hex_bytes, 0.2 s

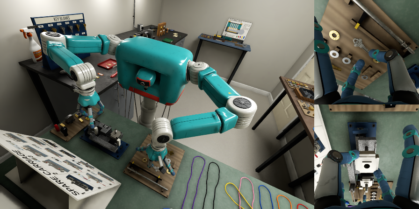R -241 502 485, 0 100 1, 94 0 33, 38, tips 0 -25 123, 80 0 120, 0 27 123, -82 0 119. L 67 593 316, 0 100 0, -54 0 -84, 16, tips 0 15 123, 94 0 111, 0 -14 123, -94 0 111. Base. Camera 661, 9 64 76, 99 -14 0

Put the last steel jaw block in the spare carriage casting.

800800800800800800CF98008008007E480080A800800800824800811800800800800800800DF9800800800800800800800800800800800800800800800
